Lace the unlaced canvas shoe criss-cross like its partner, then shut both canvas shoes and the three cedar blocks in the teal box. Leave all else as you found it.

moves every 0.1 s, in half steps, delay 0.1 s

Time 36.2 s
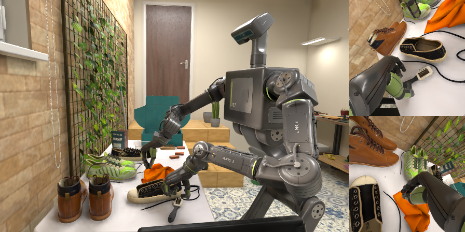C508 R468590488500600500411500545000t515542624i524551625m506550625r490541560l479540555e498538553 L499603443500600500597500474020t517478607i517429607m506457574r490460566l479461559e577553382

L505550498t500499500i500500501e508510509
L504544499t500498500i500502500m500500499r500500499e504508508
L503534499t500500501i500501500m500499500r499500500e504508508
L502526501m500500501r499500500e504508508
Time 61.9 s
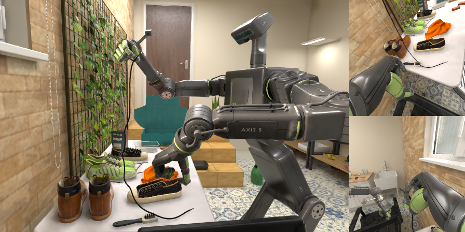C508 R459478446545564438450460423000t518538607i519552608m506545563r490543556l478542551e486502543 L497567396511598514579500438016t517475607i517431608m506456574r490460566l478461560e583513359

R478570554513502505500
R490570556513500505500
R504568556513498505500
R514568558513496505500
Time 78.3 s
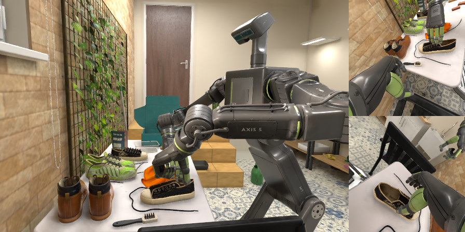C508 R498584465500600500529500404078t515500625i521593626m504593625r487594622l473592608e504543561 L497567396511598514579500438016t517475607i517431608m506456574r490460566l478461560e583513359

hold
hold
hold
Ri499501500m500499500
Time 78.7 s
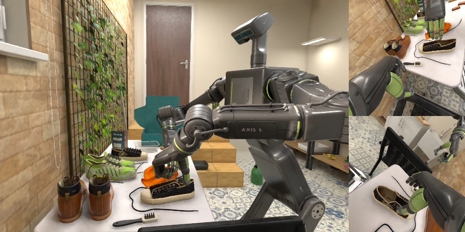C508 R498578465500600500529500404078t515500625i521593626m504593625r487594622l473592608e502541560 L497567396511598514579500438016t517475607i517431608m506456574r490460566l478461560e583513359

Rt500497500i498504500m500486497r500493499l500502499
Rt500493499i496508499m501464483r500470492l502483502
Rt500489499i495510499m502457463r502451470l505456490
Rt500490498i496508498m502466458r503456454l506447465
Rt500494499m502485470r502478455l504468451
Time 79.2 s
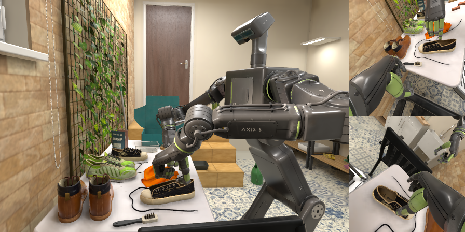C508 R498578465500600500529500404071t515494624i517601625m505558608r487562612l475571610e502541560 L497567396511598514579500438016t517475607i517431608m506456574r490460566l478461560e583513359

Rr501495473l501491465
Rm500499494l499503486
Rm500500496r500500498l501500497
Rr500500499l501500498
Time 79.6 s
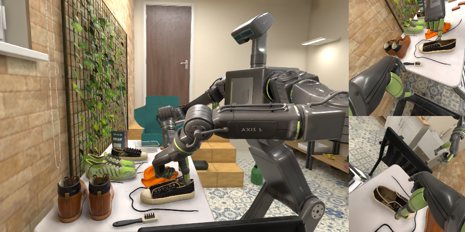C508 R498578465500600500529500404072t515488623i515605624m506543578r490540567l478539563e502541560 L497567396511598514579500438016t517475607i517431608m506456574r490460566l478461560e583513359

hold
Rl500501498
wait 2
Rl500500499
R495500502501512498500t500510502i500483502 L504512518501508498500t500495500i500505500
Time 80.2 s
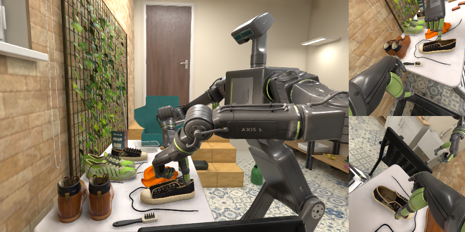C508 R498578465500600500529500404071t515488623i515605624m506543575r490540566l479539560e502541560 L497567396511598514579500438016t517475607i517431608m506456574r490460566l478461560e583513359

R484504505503536492500t500511501i500482502 L510540550501528496500
R475510506505554487500t500513501i500485501 L516562577503544492500i500505500
R472512507503562484500t500511500i500489500 L517570588505548491500
R472512507503564484500t500511500i500489500 L517572586505548491500t500499500e438540532
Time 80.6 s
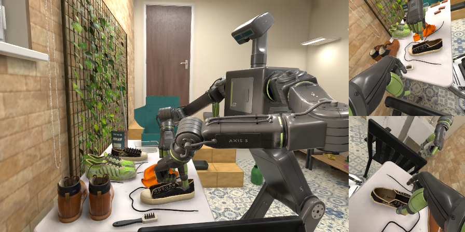C508 R494580466507600502501502400050t515501625i515587625m506543575r490540566l478539560e504542562 L500576407518598512563498422009t517470607i518436608m506456574r490460566l478461560e578517361

R474512508505562485500t500512500i500488500 L520570585503548492500t500502499i500502499
R472510507505562485500t500511500i500488500 L520568585503548492500t500499498i501505498m500500498r500499498l501499498
R473510506505562485500t500510500i500488500 L519570587505548491500t500500499i500501500m500500501r500499500l501500500
R472510507503562486500t500509500i500487500 L518570584505546491500t500497499i500502499m500500499r500500499l500500499
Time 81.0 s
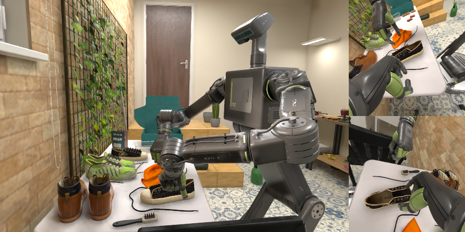C508 R488583468520598499456508411029t515514625i515573626m506543575r490540566l478539560e507546563 L505592425528596507531498405007t517470605i518439607m506457573r490460565l479461559e565527369

R474512508496562486500t500509500i500494500 L519570587504546493500t500499501i499498501m500500501r500500501l500500501
R475512511492562487500t500510500i500494500 L516556571502538494500t500500501
R475512511489562488500t500511500e521522505 L509526537501520496500i500498501r500500501
R476512509489562488500t500505499i501491498m500500499r500500499 L503504510
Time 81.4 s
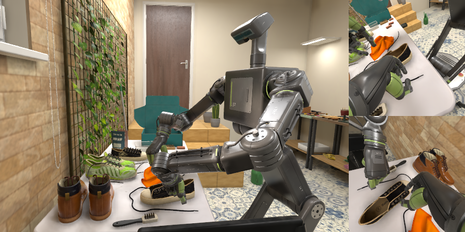C508 R483586469527595485421513439013t515525625i515563626m506543575r490540566l478539560e511550563 L508605441534594500500500400006t517468606i518438608m506457574r490460566l479461560e552536383

R476512509491562489500t500503500i500499500r501500500
R477510507491562489500t500503500r501500500
R477512507489562488500r500500501
R480510508491552489500t500502500r499500500
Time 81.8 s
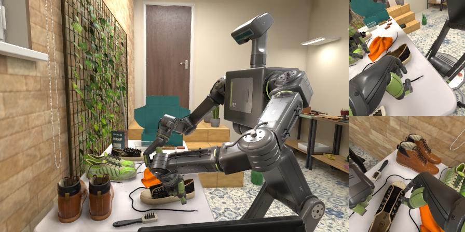C508 R477588470524591467404517480006t515531625i516560626m506543574r491540566l479539560e516556562 L508605441535594500500500400007t517469606i518437608m506457574r490460566l479461560e551537384

R490504505496526494500
hold
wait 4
R503496499 L503500499
L501500498
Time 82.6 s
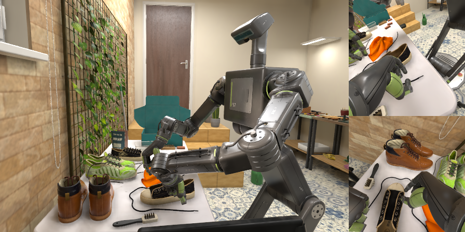C508 R475590471521589460402521496005t515532625i515561626m506543574r490540566l478539560e519559560 L508605441535594500500500400007t517469606i518437608m506457574r490460566l479461560e551537384

hold
hold
L500518500500504500500e490502511
L500540500500506500500
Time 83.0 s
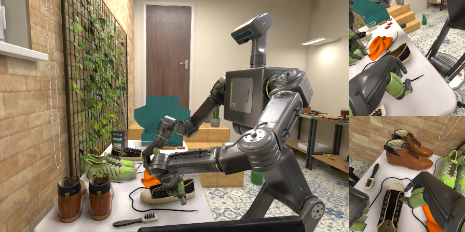C508 R475590470521589460402521496005t515532625i515561626m506543574r490540566l478539560e519559560 L508606440535594500500500400007t517469606i518437608m506457574r490460566l479461560e551537384

L500540500500506500500
L500532500
L500524500
L502520501499500502500
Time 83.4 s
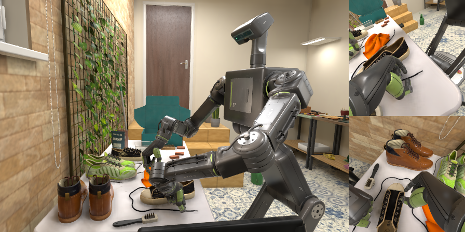C508 R475590470521589460402521496005t515532625i515561626m506543574r490540566l478539560e519559560 L508614440535594499497500400007t517469606i518437608m506457574r490460566l479461560e549540389

L502510501
L502502501
hold
L502498501t500495500i500505500
hold
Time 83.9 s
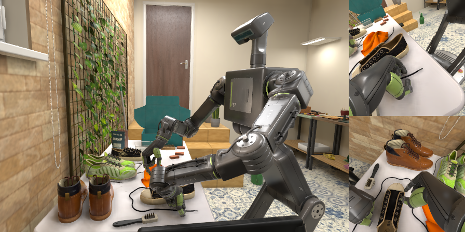C508 R475590470521589460402521496005t515532625i515561626m506543574r490540566l478539560e519559560 L508617440534594499496500400007t517469606i518437608m506457574r490460566l479461560e549541390

Li500505500
Li501505500
Lt500499500i501505500
Lt500499500i501505500
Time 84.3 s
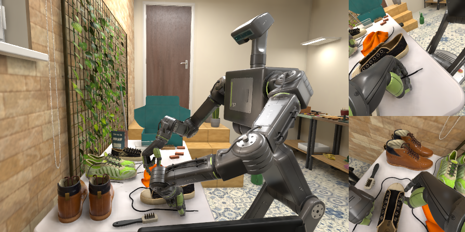C508 R475590470521589460402521496005t515532625i515561626m506543574r490540566l478539560e519559560 L508617440534594499496500400000t517464606i518443608m506457574r490460566l479461560e549541390

Lt500498500i500505499
Lt500497500i500505499
Lt500496500i500505499
Lt500496500
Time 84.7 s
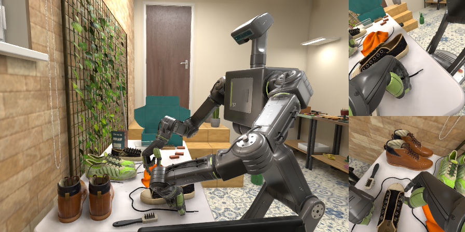C508 R475590470521589460402521496005t515532625i515561626m506543574r490540566l478539560e519559560 L508617440534594499496500400000t517462607i519448608m506457574r490460566l479461560e549541390

Lt500497499i500501499
Lt501497498i501503497r500500499
Lt501494496i501506495m500500498r500500497l500500498
Lt501492496i502508495m500500497l501500497
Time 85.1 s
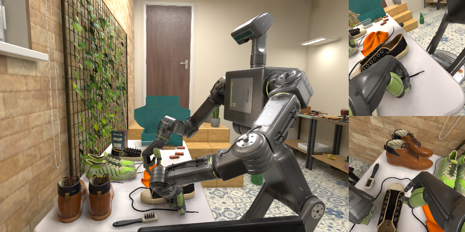C508 R475590470521589460402521496005t515532625i515561626m506543574r490540566l478539560e519559560 L508617440534594499496500400000t517462607i519448609m506457574r490460566l479461560e549541390

L502494501m500500497r500500497
L502470501m500500497r500500497l501499497
L498442499501496503500m500500497r500500497
L489434496503476510500m500500497r500500497l500500498
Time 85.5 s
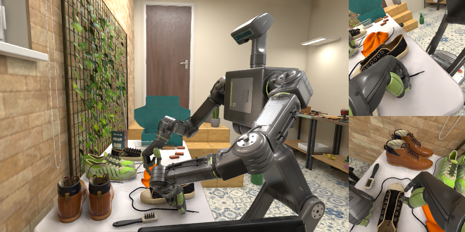C508 R475590470521589460402521496005t515532625i515561626m506543574r490540566l478539560e519559560 L508614440534594499496500400000t518461607i520448609m506457570r490460562l479461556e549541389

L482440492507452517500m500500497r500500497l500500498e553476438
L475448487512432525500m500500497l500500498e576480431
L468452487516420529500m500500497r500499497l500499498
L467456487514420528500m500500497l500499498
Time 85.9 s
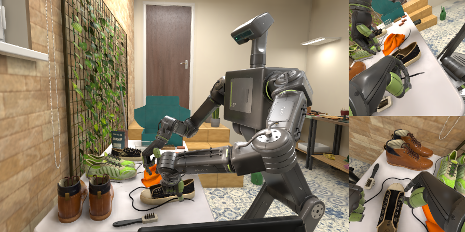C508 R475590470521589460402521496005t515532625i515561626m506543574r490540566l478539560e519559560 L503602439521597512528506404000t518461607i520448609m506456567r490460559l479460554e560535376

L466460488512424527500m500499498
L467470493508436526500m500499498r499499499l500499499
L471480499506450521500m500499499l500499499
L474488502505458516500r499499499e532538513
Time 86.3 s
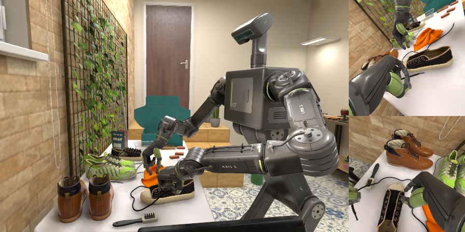C508 R475589470521589460402521496005t515532625i515561626m506543574r490540566l478539560e519559560 L494594437490596524570524433000t518461607i520448609m506456564r490459557l478459552e575532368

L474490502503460516500r500498499e543574534
L466496501500456519500e548608563
L454502497495448520500e549634605
R502500501 L449508495494444519500e540634636
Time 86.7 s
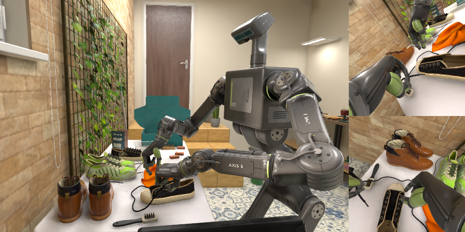C508 R475590470521589460402521496005t515532625i515561626m506543574r490540566l478539560e519559560 L487591438471593522583536458000t518461607i520448609m506455563r490457556l478458551e583546374

R505514487500506500500 L460516501494456513500e521596619
R508532471500510500500 L475524511496476507500
R506526475 L488518511
hold
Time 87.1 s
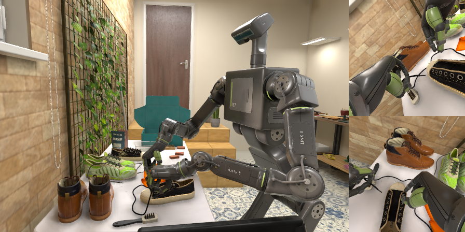C508 R476593467519589459402521500005t515532625i515561626m506543574r490540566l478539560e520561556 L477594438457590508588544483000t518461607i520448609m506455563r490457556l478458551e588567397

hold
hold
hold
hold
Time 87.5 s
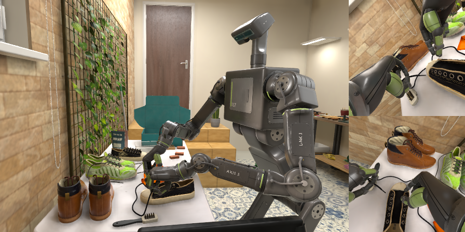C508 R476594466519589459402521500005t515532625i515561626m506543574r490540566l478539560e520561555 L477595438456590507588544483000t518461607i520448609m506455563r490457556l478458551e588567398

hold
R501500503
hold
hold
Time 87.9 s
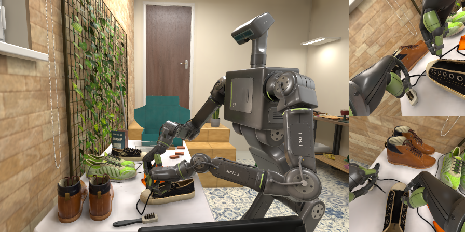C508 R476595466519589459402521500005t515532625i515561626m506543574r490540566l478539560e520561555 L477595438456590507588544483000t518461607i520448609m506455563r490457556l478458551e588567398

hold
hold
hold
hold
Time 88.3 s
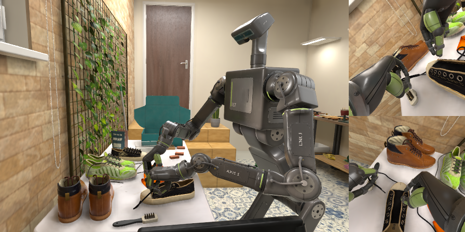C508 R476595466519589459402521500005t515532625i515561626m506543574r490540566l478539560e520561556 L477595438456590507588544483000t518461607i520448609m506455563r490457556l478458551e588567398

hold
hold
hold
hold
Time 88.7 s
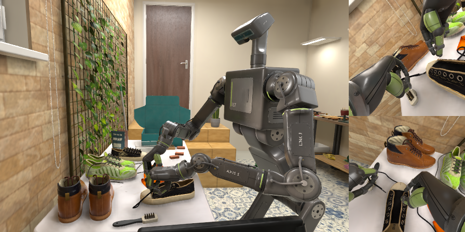C508 R476595466519589459402521500005t515532625i515561626m506543574r490540566l478539560e520561556 L477595438456590507588544483000t518461607i520448609m506455563r490457556l478458551e588567398

hold
hold
hold
hold
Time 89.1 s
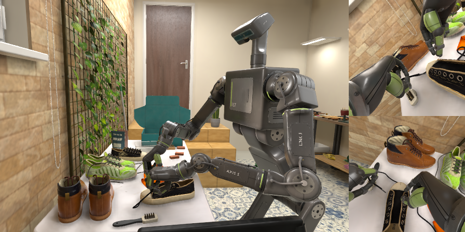C508 R476595466519589459402521500005t515532625i515561626m506543574r490540566l478539560e520561556 L477595438456590507588544483000t518461607i520448609m506455563r490457556l478458551e588567398

hold
R525498494514494520500 L502502507501490504500
R548500489527488539500 L502504513501482509500
R544510488521490532500e510508484 L504502512
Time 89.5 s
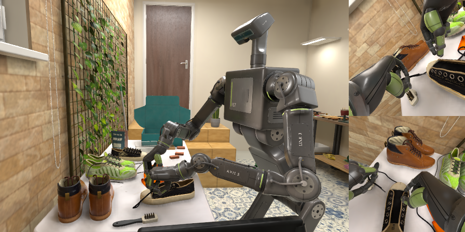C508 R477595466515592464401516499005t515532625i515561626m506543574r490540566l478539560e521562555 L477595439455589506588545486000t518461607i520448609m506455563r490457556l478458551e589569401

R523524489511496517500e506506489
R506532489
R496530488
R483518488
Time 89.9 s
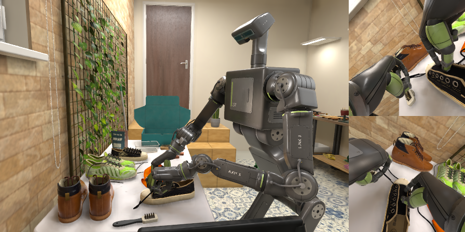C508 R483600464501597475400500496005t515532625i515561626m506543574r490540566l478539560e523564552 L477595440452588504587548490000t518461607i520448609m506455563r490457556l478458551e591571406

R475506487
R481500483
R494498481
R500498487
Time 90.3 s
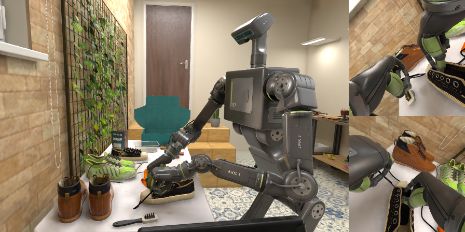C508 R478603460501597474400500496005t515532625i515560626m506543574r490540566l478539560e522563548 L477595440452588504587548490000t518461607i520448609m506455563r490457556l478458551e591571406

hold
R502498501
hold
L502498501
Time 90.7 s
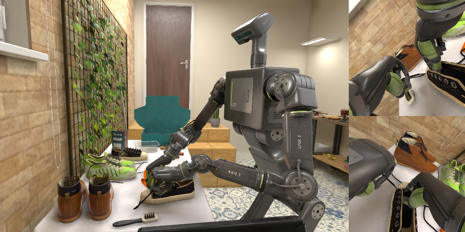C508 R478602459502597474400500496005t515532625i515561626m506543574r490540566l478539560e521564547 L477595440452588504587548490000t518461607i520448609m506455563r490457556l478458551e591571406

hold
L501502504
L499506508
hold
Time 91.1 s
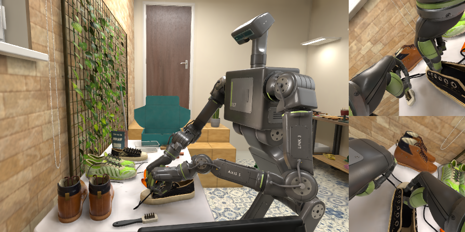C508 R478603459502597474400500496005t515532625i515561626m506543574r490540566l478539560e522564547 L477596440452588504587548490000t518461607i520448609m506455563r490457556l478458551e591572406

hold
hold
hold
hold
